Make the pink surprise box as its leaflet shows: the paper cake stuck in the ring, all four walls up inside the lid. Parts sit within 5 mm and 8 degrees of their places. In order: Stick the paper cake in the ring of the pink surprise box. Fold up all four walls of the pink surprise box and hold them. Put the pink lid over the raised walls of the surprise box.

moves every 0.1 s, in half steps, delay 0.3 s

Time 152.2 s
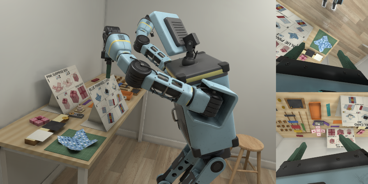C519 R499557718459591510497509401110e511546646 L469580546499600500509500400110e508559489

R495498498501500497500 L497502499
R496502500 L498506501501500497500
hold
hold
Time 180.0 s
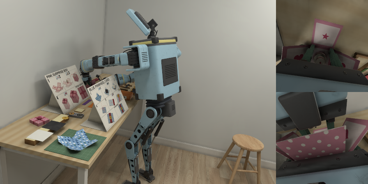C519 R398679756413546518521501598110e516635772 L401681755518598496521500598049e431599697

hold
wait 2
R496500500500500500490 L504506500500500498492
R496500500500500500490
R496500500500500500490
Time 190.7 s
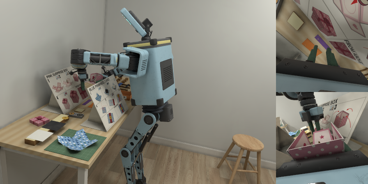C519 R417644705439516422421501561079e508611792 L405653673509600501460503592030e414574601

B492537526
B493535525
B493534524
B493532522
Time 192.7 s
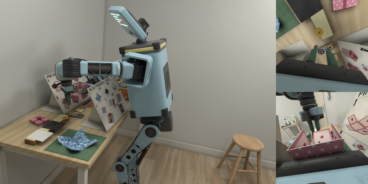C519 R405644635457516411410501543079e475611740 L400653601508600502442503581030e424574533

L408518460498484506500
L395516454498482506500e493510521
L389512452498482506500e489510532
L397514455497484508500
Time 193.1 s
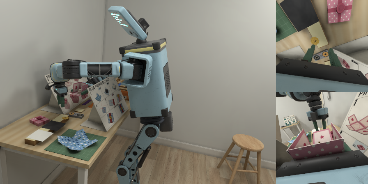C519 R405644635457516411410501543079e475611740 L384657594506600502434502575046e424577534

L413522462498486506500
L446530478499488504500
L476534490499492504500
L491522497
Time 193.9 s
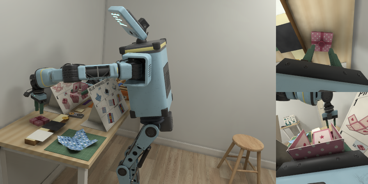C519 R405644635457516411410501543079e475611740 L359665583501600500423500564046e421585545

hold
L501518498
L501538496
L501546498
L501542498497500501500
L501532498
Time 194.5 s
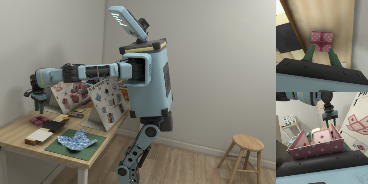C519 R405644635457516411410501543079e476611740 L359668583500600500423500564046e421587546

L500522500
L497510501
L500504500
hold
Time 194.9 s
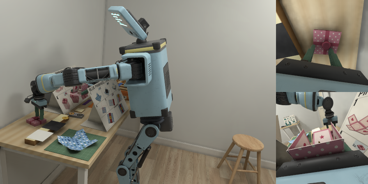C519 R405644635457516411410501543079e475611740 L360676582500600499423501564046e421591548

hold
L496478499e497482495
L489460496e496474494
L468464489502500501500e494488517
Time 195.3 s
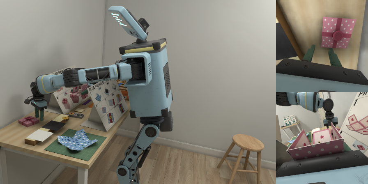C519 R405644635457516411410501543079e475611740 L359677583500600499423500564046e421592548

L451486483e494512551
L456512485e495528564
L477536492501502498500e499538559
L491534497e502532543
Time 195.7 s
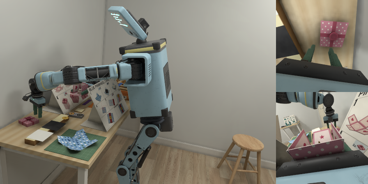C519 R405644635457516411410500543079e476611740 L354670581500600500423500564046e420589553

L496524499
L498510499
hold
L500502500
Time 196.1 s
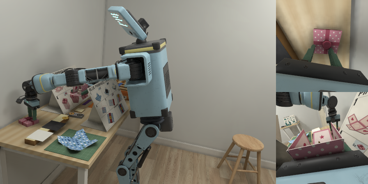C519 R405644635458516411410501543079e475611740 L350676579501600501424500565046e420596563

hold
hold
hold
L496500501494508506500
L491498501490516511500
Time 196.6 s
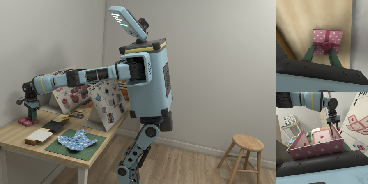C519 R405644635457516411410501543079e475611740 L350677579500600500424500565046e421597563

L487496500487524515500
L486496497484526516500
L487498496487524515500
L485498493490518511500
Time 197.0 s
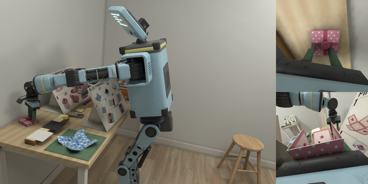C519 R405644635458516411410501543079e475611740 L348677579493600494432500573046e420594560

L489498490494510506500
L491500490
L494500494
hold
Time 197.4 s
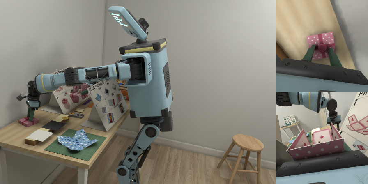C519 R405644635457516411410501543079e475611740 L345676578484598488442501582046e420593557

hold
L501500498500500500477
hold
L500500500
hold
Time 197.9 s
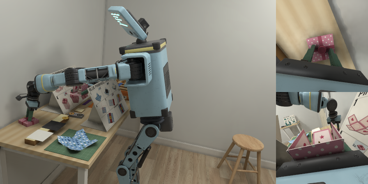C519 R405644635457516411410501543079e475611740 L344676577483598487442501582046e420593558

L499498502
L500492500500500500494
L500482500
L506466502
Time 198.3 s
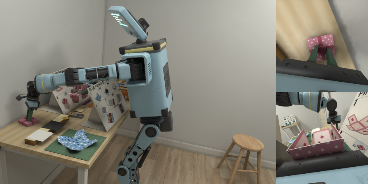C519 R405644635457516411410501543079e475611740 L344676577483598487442501582027e420593558

L512450508502500501500
L528438518512498496500e500448449
L547430531520498490500
L564426543529498484500
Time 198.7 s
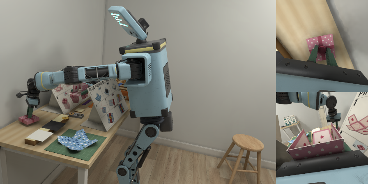C519 R405644635458516411410501543079e475611740 L346669578483598488442500582027e420588553

L573426552535498482500
L579428554539496479500
L583428555541496478500e524480441
L583428555541496478500e525484445
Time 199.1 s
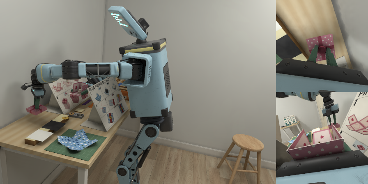C519 R405644635458516411410501543079e475611740 L358653587492599508440489579027e422578538

L583426555542496476500e522492453
L585430554541498474500
L581430553540498475500
L577448553535498478500
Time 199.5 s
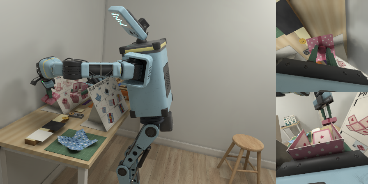C519 R405644635458516411410501543079e475611740 L376638599506593537435476572027e428574526

L566472554527498482500
L544496544516500491500
L523512531
L509510516e496498505
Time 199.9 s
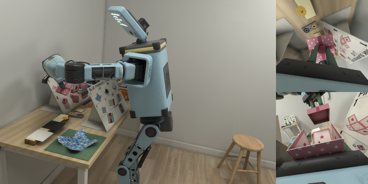C519 R405644635458516411410501543079e475611740 L393626610519579559429469564027e432577519

hold
hold
hold
hold
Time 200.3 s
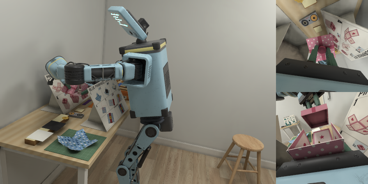C519 R405644635458516411410501543079e475611740 L396628615520577561429468563027e431577520

L502516513501500498500
L508530526503500499500
L512528534
L516514535499498502500
L516494533487498506500
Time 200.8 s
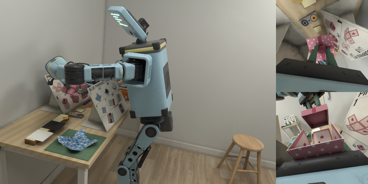C519 R405644635457516411410500543079e475611740 L396630616520577561429469563027e430579522

L518474534475500513500
L521464543459502520500e471422568
L526468553448500523500e466406600
L529474558447498525500
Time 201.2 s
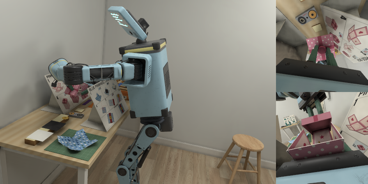C519 R405644635457516411410501543079e475611740 L400631624517581557429470564027e427575527

L529484558452500522500
L521488545466500518500
L515498530480500510500
L508500513491500503500
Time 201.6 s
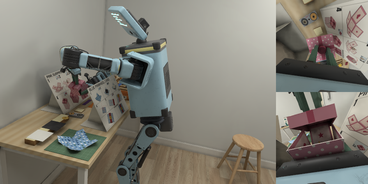C519 R405645636458516411410501543079e475611740 L405625636502597524434484573027e421557552

L501500503497500501500
hold
hold
hold
